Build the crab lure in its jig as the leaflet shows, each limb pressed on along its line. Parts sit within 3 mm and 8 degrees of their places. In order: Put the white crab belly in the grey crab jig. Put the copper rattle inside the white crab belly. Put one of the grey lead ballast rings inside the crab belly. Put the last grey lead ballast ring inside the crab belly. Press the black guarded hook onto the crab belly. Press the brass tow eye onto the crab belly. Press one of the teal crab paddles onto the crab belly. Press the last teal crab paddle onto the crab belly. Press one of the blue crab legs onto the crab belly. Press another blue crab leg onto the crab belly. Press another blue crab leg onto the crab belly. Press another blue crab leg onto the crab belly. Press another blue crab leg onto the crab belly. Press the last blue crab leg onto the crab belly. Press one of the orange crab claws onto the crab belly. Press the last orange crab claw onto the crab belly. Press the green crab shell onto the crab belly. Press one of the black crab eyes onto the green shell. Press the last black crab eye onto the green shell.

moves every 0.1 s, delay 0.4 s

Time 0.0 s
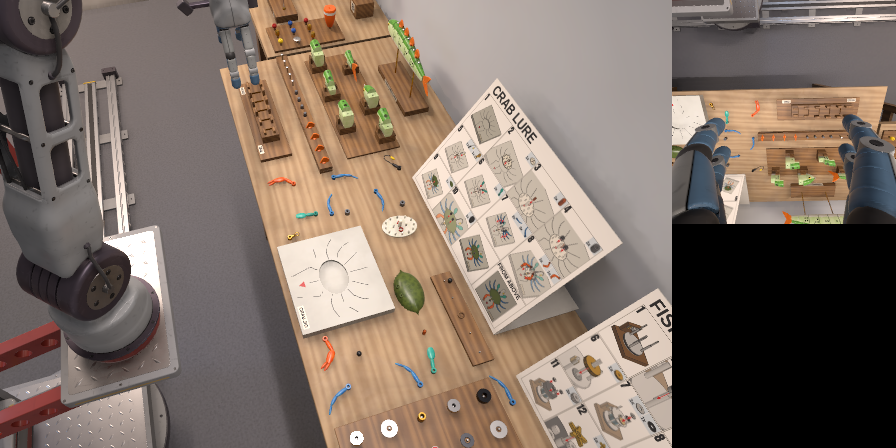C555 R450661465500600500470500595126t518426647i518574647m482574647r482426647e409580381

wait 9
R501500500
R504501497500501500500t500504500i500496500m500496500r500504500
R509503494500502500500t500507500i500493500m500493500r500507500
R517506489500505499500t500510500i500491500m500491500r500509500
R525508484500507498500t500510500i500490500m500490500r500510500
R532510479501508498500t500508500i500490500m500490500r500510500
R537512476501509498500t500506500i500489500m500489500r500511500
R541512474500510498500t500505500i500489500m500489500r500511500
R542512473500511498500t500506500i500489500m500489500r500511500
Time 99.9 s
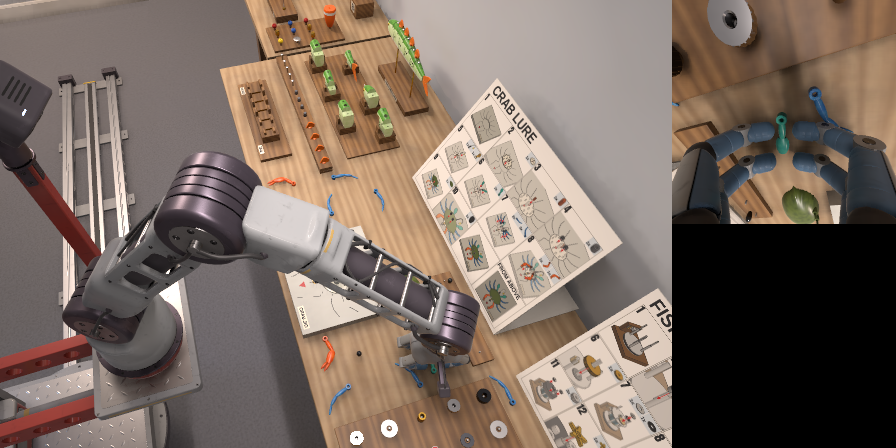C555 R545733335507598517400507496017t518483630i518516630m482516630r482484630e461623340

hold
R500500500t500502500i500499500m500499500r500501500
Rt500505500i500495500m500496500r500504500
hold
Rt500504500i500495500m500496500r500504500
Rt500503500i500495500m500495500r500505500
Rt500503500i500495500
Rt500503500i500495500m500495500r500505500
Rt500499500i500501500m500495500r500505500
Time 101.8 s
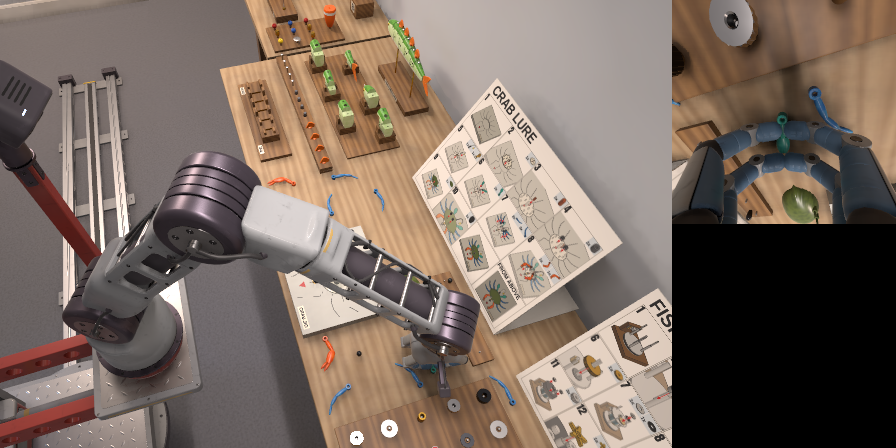C555 R545733335507598517400507496001t518491631i518508631m482506630r482494630e461623340

hold
R500500500
hold
hold
R498498502500494500500
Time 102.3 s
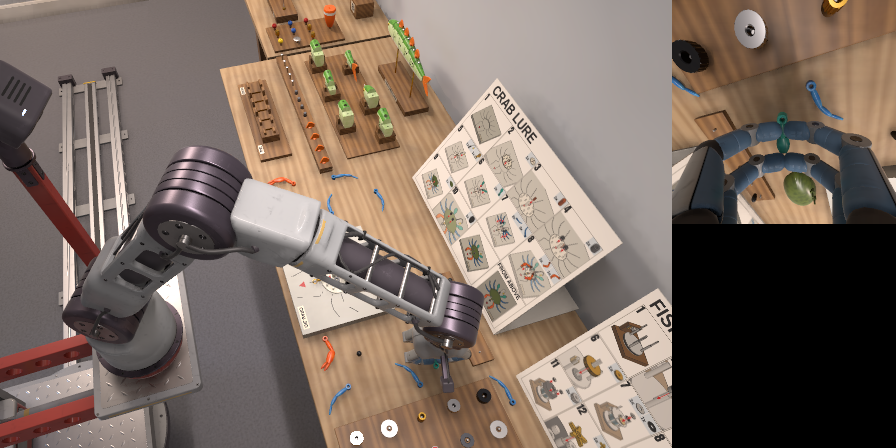C555 R546727335507598517400507496001t518491631i518508631m482506630r482494630e459621341

R495495504500487500500
R491492507501477500500
R487491509501468500500
R484492511501457500500
R482493512501451499500
R482495512501447499500
R482497512501446500500
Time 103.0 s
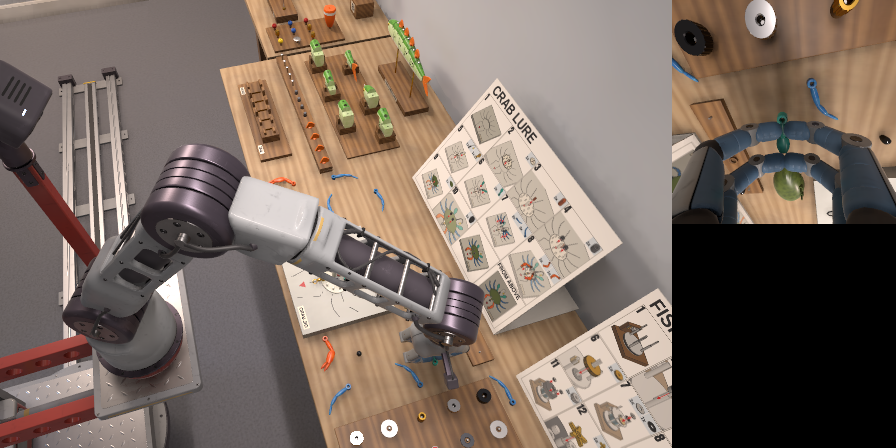C555 R543725337503598519404507475001t518491631i518508631m482506630r482494630e457620341

R484500511501446500500
R485500511501447500500
R486500510501447500500
R487500511500446501500
R489500510501446501500
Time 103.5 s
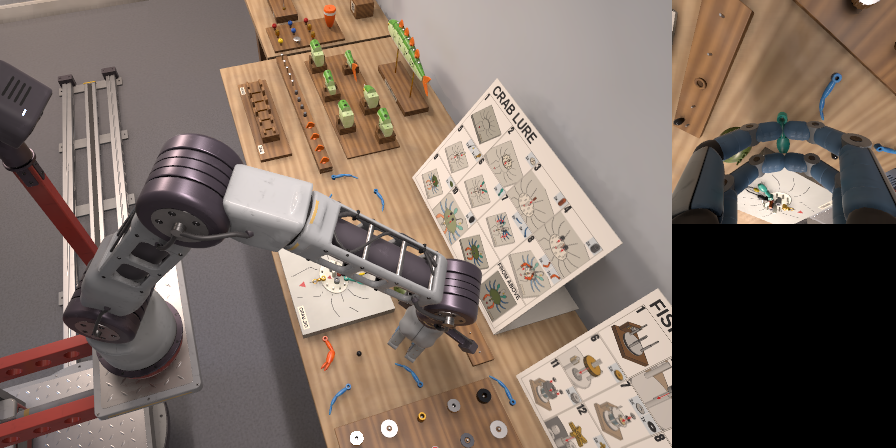C555 R534722343488598515457509410001t518491631i518508631m482506630r482494630e456619345

R491500511501446500500
R492500512501447500500
R492500514500447500500
R493500515500447501500
R493500516500446501500
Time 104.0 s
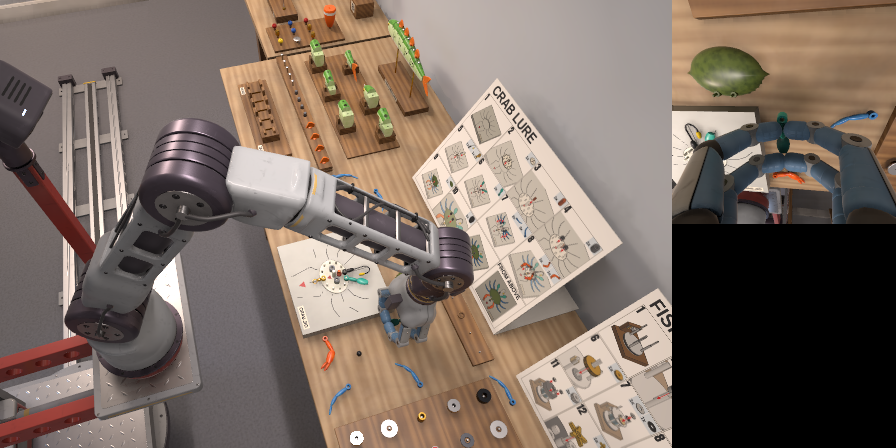C555 R527722348479598501546510412001t518491631i518508631m482506630r482494630e455618351

R494500517500446501500
R494500518500447501500
R494500519500447501500
R493500521500447500500
R492500523500446500500
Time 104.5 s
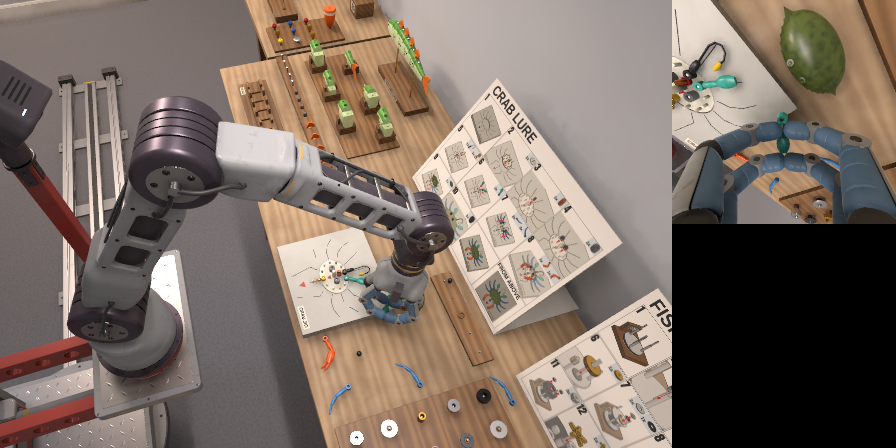C555 R524722355486598484598511484001t518491631i518508631m482506630r482494630e449614358

R491500523500446500500
R490499524500447500500
R489499524500447500500
R487500525500447500500
R486501525500446500500
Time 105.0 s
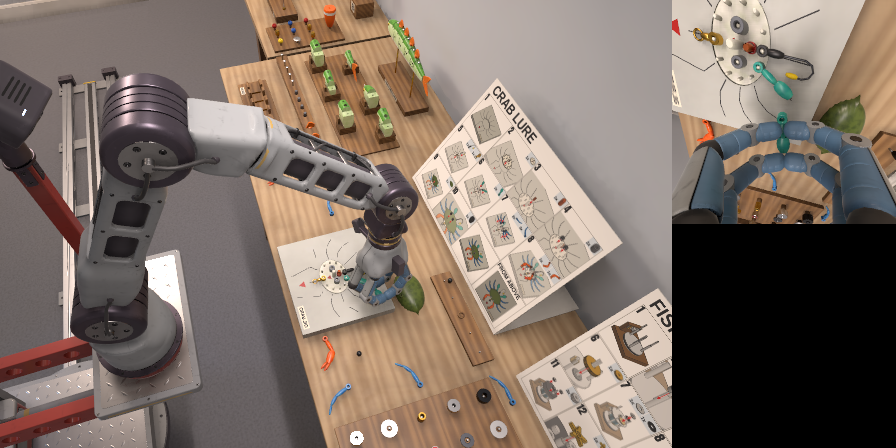C555 R521722365504598478571512569001t518491631i518508631m482506630r482494630e438610361

R485502525500446500500
R484503524500448500500
R484504521500453500500
R486505518500460499500
R490506512500470500500
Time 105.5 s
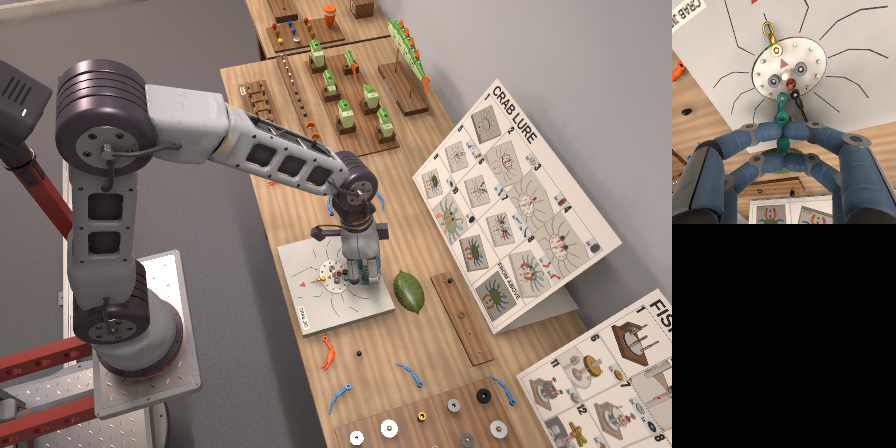C555 R515722378520597490488513598001t518491631i518508631m482506630r482494630e427606361

R493505508500480500500
R497503504500490500500
hold
R500500500
R500500499501500500500
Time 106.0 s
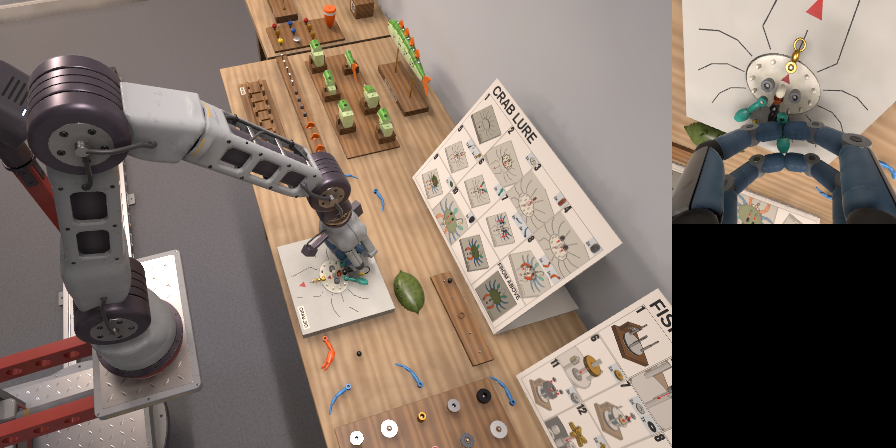C555 R508724387523597504428514568001t518491631i518508631m482506630r482494630e423605361

hold
hold
hold
R500500501499499500500
R500501501499498501500
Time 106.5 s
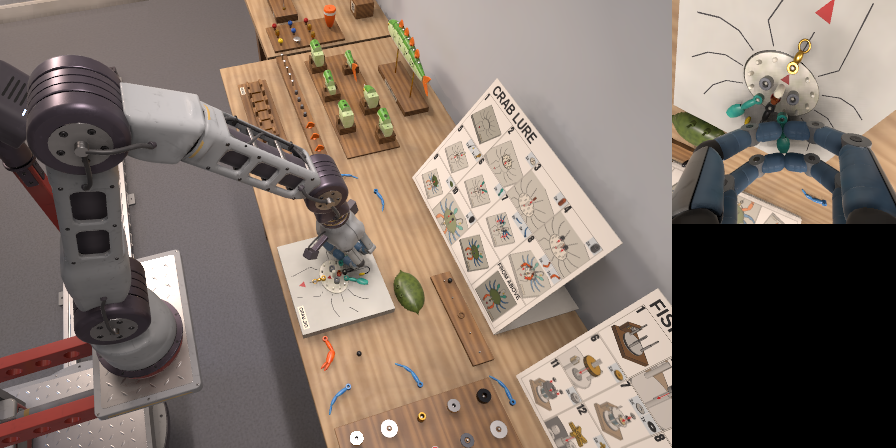C555 R508725388523597506424514564001t518491631i518508631m482506630r482494630e423605360

R500502501499498501500
R500503501
R500503501
R500503500
R500503500
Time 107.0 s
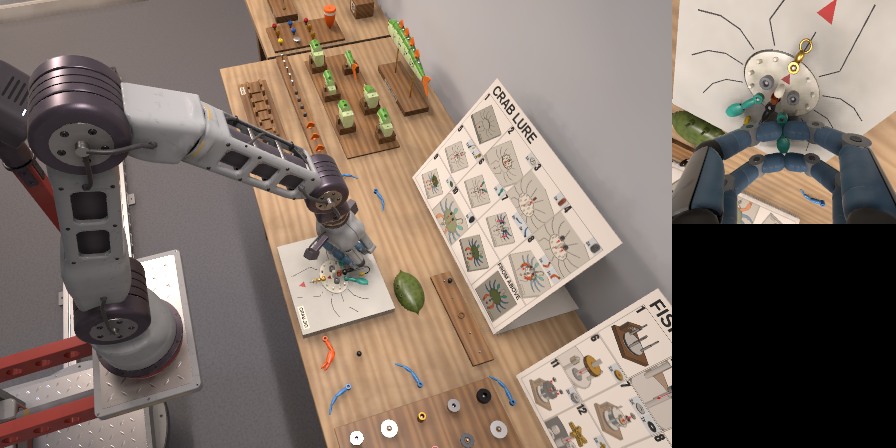C555 R508725388522597506423513563001t518491631i518508631m482506630r482494630e424605361

R500504500
R500504500
R500504500
R500504500
R500504500
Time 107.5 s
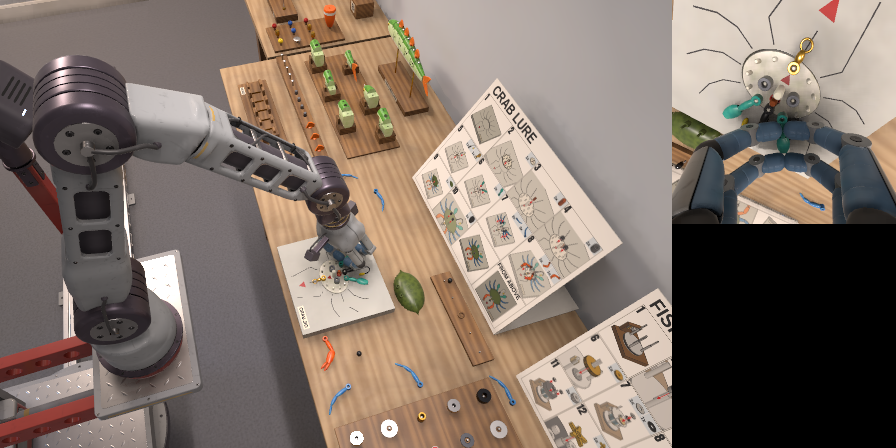C555 R508727388522597506423514562001t518491631i518508631m482506630r482494630e425605361

R500504500
R500504500
R500500500
hold
hold
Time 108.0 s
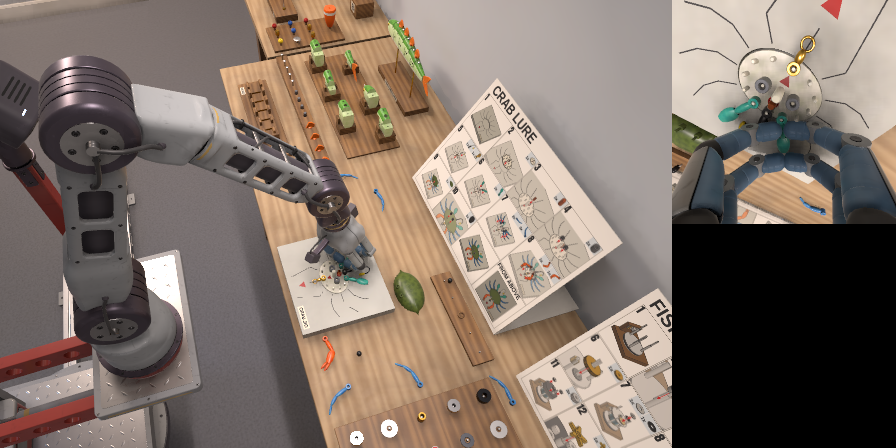C555 R508728388522597506423514562001t518491631i518508630m482506630r482494630e426605362

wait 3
R500500500t500503498i500495497
R500499500t500501499i500498499m500499499r500501499
R500498500t500499500i500501500m500501500r500499500
R500497500
R500495500t500499500i500501500m500501500r500499500
R500492500t500499500i500501500m500501500r500499500
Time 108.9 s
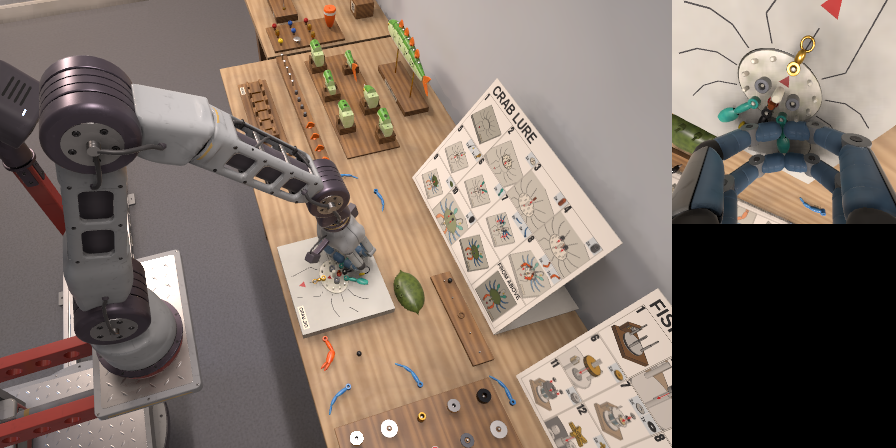C555 R508728388522597506423513562002t518490631i518508631m482506630r482494630e426605362

R500489500t500496500i500505500m500506500r500494500
R500488501500499500500t500499500i500502500m500503501r500497501
R499492505500496500500t500497500i500505500m500505501r500495501
R497497511499492500500t500497500i500505500m500505501r500495501
R493501522499485500500m500505500r500495500
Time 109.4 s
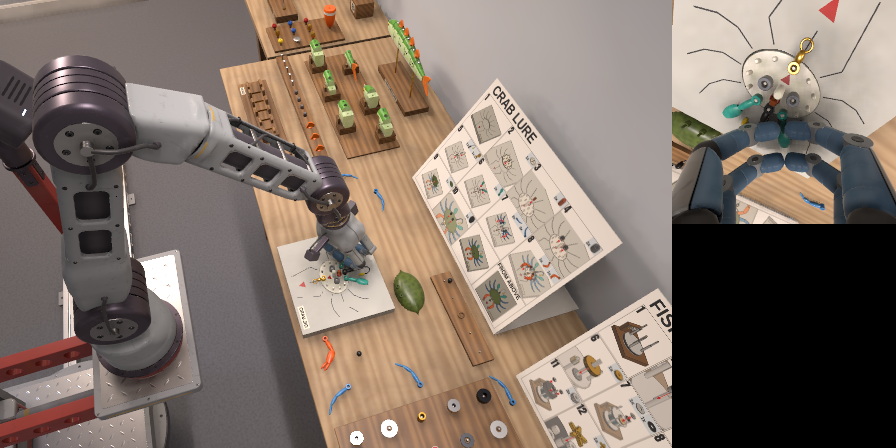C555 R508725388522597506423514562006t518488631i518510631m482509630r482491630e424605361

R490501533499477501500
R486501544498469501500
R484501551498463501500
R483502554498461500500
R484505551498463500500
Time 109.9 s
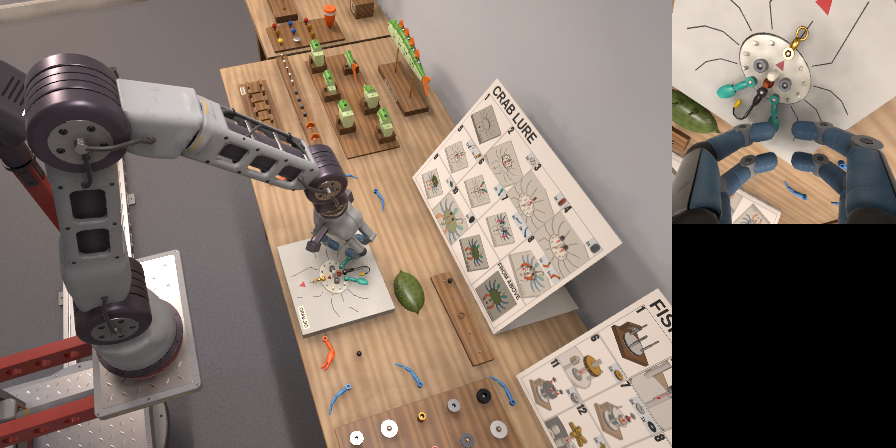C555 R505723396520598509412514546016t518484631i518516631m482516631r482484631e423605362

R486506542499469500500
R489507532499476501500
R493506521500484500500
R496505513500490500500
R498503506
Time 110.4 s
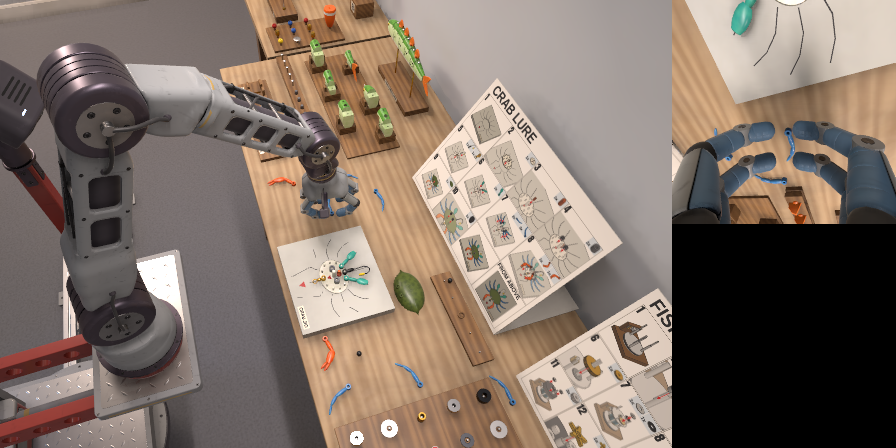C555 R497725421513598514402514486017t518484631i518516631m482517631r482483631e426607370

hold
hold
R500500499
hold
R500501500
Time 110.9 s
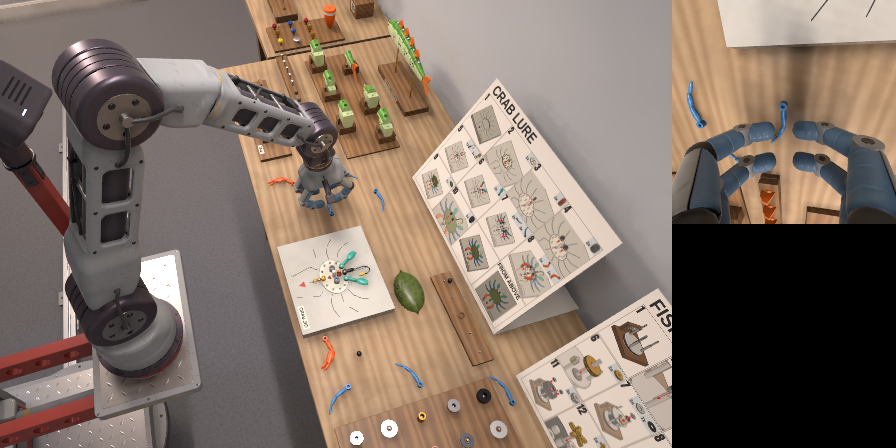C555 R495727428510598515406514470017t518484631i518516631m482517631r482483631e427608374

R501503500
R501505500
R501506500
R501507500
R501507500501501501500
R501506500
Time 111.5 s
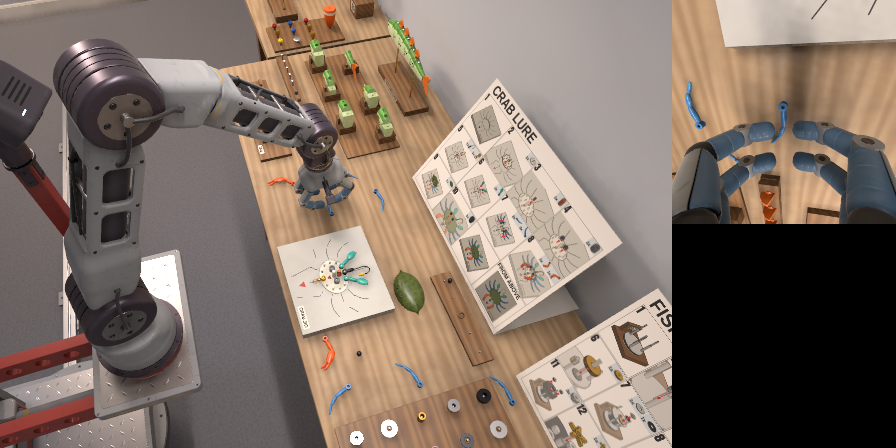C555 R495728427510598515406514470017t518484631i518516631m482517631r482483631e428608374

R501506500500500500500
R500506500
R500505500
R500504500
R500504500
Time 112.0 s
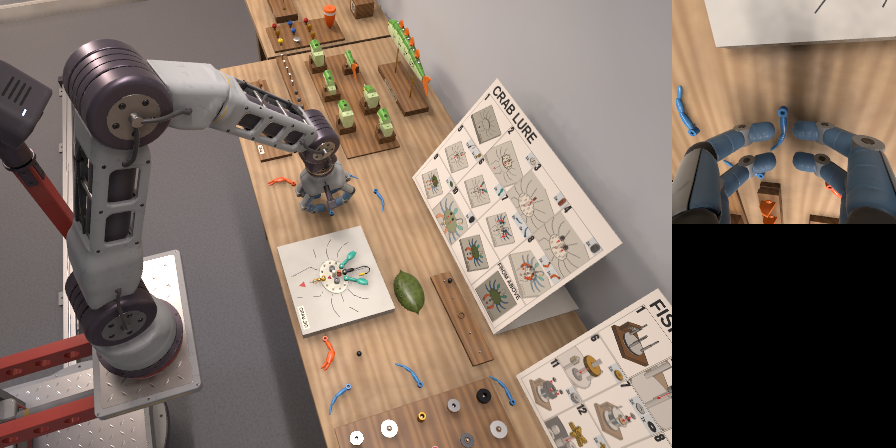C555 R496731427509598516405514471017t518484631i518516631m482517631r482483631e430609375

R500505500
R500500500
hold
hold
hold
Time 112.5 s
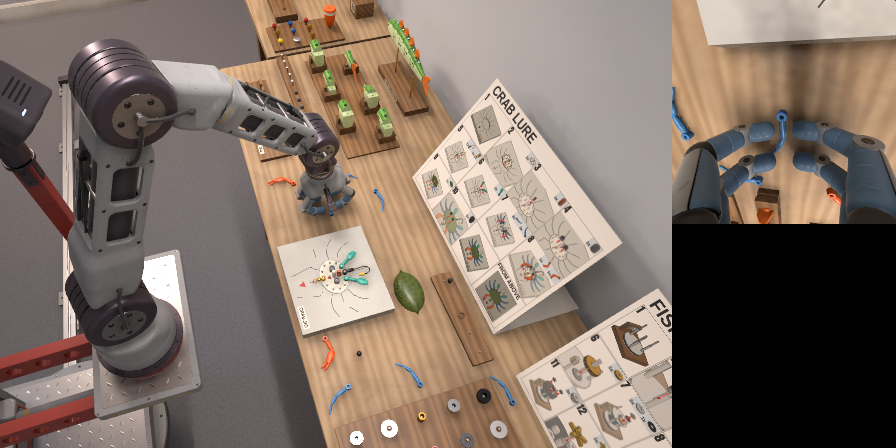C555 R496733427510598516405514471016t518484631i518516630m482517631r482483631e431609376

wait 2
Rt500503500i500498500m500498500r500502500
Rt500506500i500495500m500495500r500505500
Rm500495500r500505500
Rt500504500i500495500m500495500r500505500
Rt500503500i500495500m500495500r500505500
Rt500503500i500495500m500495500r500505500
